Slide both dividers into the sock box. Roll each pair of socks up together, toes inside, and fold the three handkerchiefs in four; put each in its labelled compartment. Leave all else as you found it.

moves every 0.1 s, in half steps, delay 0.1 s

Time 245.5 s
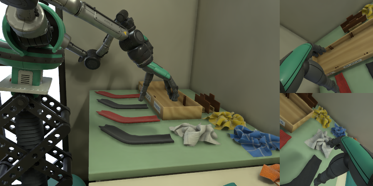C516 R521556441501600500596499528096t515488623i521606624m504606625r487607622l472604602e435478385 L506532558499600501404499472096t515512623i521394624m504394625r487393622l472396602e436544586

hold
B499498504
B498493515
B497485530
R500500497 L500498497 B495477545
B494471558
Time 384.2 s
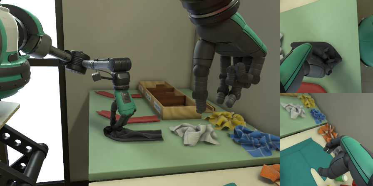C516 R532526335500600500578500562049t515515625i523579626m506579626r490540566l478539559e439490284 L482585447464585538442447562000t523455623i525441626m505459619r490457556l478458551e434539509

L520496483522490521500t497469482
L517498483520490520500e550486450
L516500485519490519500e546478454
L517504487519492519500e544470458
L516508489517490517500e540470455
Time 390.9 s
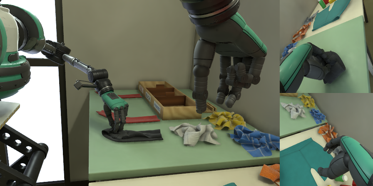C516 R532526335500600500578500562049t515515625i523579626m506579626r490540566l478539559e439490284 L483589444511599489432516572000t517455621i523442625m507444623r490458556l478459551e405530527

L498498503498500499500t503475487i497518493
Lt502475486m499513493
Lt502474486i496519492
Lm499514493
hold
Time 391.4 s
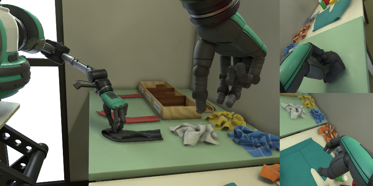C516 R532526335500600500578500562049t515515625i523579626m506579626r490540566l478539559e439490284 L483589444512599487432517572000t516455621i522442625m504446623r490457556l478458551e404530527

Li498520492
Lt503474485
Lt503473485
Lm501513493
hold
Lt502473485m499514493
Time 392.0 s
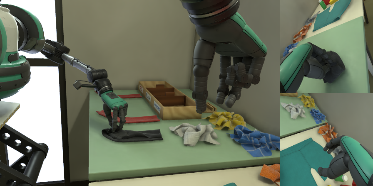C516 R532526335500600500578500562049t515515625i523579626m506579626r490540566l478539559e439490284 L483589444512599487432517572000t518455621i528445625m506446623r490457556l478458551e404530527

Lt501472484
Li491518492
Lm496515492
hold
Li496522491
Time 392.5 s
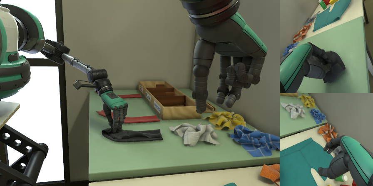C516 R532526335500600500578500562049t515515625i523579626m506579626r490540566l478539559e439490284 L483589444512599487432517572000t518455621i523442626m507446624r490457556l478458551e404530527

hold
hold
Li493519491
Lt502472484
hold
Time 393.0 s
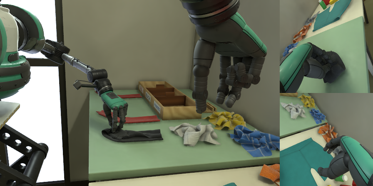C516 R532526335500600500578500562049t515515625i523579626m506579626r490540566l478539559e439490284 L483589444512599487432517572000t518454621i527444626m504449623r490457556l478458551e404530527

Li493520491
hold
hold
Lt501472484
Li489518492m501510494
hold
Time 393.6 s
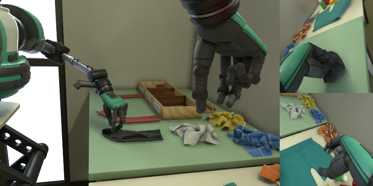C516 R532526335500600500578500562049t515515625i523579626m506579626r490540566l478539559e439490284 L483589444512599487432517572000t519453621i530445626m504451622r490457556l478458551e404530527

L501498498498500496500t501478488i493517493m501509495r500500501l500500501
L501498498495500494500t499490496i501514495m501502499r500502503l500500503
L501498498492500491500t496509502i503504497m502492502r500502506l501502506
L501496498490500493500t494512503i500503498m501491503l501502507
L502496497490500493500t493516503i500500498m501487503
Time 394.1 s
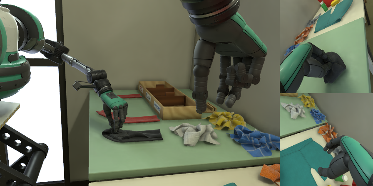C516 R532526335500600500578500562049t515515625i523579626m506579626r490540566l478539559e439490284 L483589444515598485433522571000t521453621i524440627m505451622r490459559l478459554e403530527

L502498497492500491500t494512502i501500499m501492502r500500502l500501503
L504498498495500494500t498509501i500495500m501492501r500500502
L505498496t501501500i500498500m500499500r500500502
L506498495t502504500i500493501m500496500r500500502
L505500494502500501500t501500500i500497501m499500500r500500502
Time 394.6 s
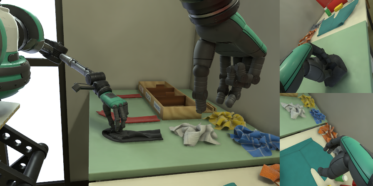C516 R532526335500600500578500562049t515515625i523579626m506579626r490540566l478539559e439490284 L484588443520596479434529570017t514470625i524439625m507436625r490460564l478461560e402530528

L504498495t500505500i500494500m500495500
L504498495502500501500t500502500i500498500m500498500
L504498495502500501500t500505500i500496500m500495500
L505498494503500502500t500502500m500498500
L506498495t500505500i500495500m500495500
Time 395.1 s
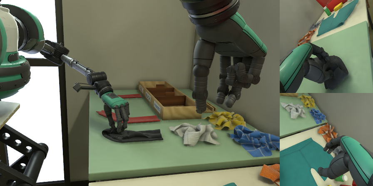C516 R532526335500600500578500562049t515515625i523579626m506579626r490540566l478539559e439490284 L485588441519596480434528570026t515474625i524433625m506432625r490460566l478461560e404531527

L506498495t500503500i500497500m500497500
L505498496502500501500t500505500i500496500m500496500
L504498495t500507500i500494500m500494500
L504498495502500501500
hold
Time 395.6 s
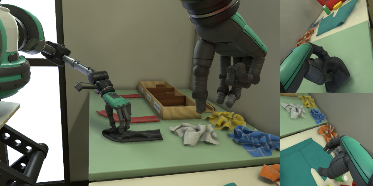C516 R532526335500600500578500562049t515515625i523579626m506579626r490540566l478539559e439490284 L487587440518597482434526570040t515480625i524426626m506426625r490460566l478461560e406532526

hold
hold
L498502499505500506500t501499500i500501500m500501500
L498504499512500511500
L500506497515500516500
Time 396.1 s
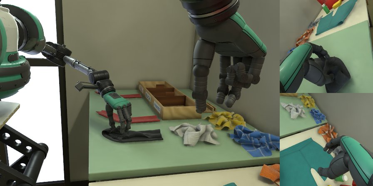C516 R532525335500600500578500562049t515515625i523579626m506579626r490540566l478539559e439490284 L487588440515598484433522571045t515483625i524423626m506423625r490460566l478461560e407533526

L500506497517500515500
L500504497517500515500
L500504497515500513500
L500504497514500515500
L498506499515500513500t500498500i500502500m500502500
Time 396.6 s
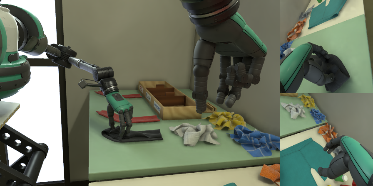C516 R532526335500600500578500562049t515515625i523579626m506579626r490540566l478539559e439490284 L486589440502600497431504573044t515483625i524423626m506424625r490460566l478461560e414534523

L497502500510500510500t500495499i500503499m500503499
L496502502t500498500i500503500m500502500
L495500504t500496500i500502500m500502500
L495500504t501487497i499507499m500507498r500500498l501499498
L495498506t502473493i499513497m499513496r500500497
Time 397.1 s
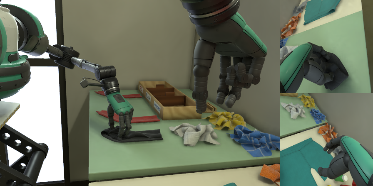C516 R532526335500600500578500562049t515515625i523579626m506579626r490540566l478539559e439490284 L485590440497600503431496573036t515478624i524427625m506427625r490460566l478461560e418535521

L496500505t503467488i498518495m499517494l501500497
L496500505498500499500t502477491m500513496r500500497l500500497
L495500504t501490496i499509498m500508498r500500497
L494498505t501493498i500507499m500505500r500500497l500500498
L495498504t500494498r500500497l501499498
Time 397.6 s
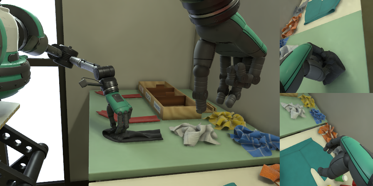C516 R532526335500600500578500562049t515515625i523579626m506579626r490540566l478539559e439490284 L484590441497600502431497573001t517456619i522439623m506441622r490460561l479460555e416534522

L496500505t500494499i500507499l501499498
L496500505t500494499m500505499r500499497l500499498
L495500504498500496500l500500498
L495498504496500495500t500491497i499509498m500507498r499499498l500499498
L495498506495500496500t500490496r499499499l500499499
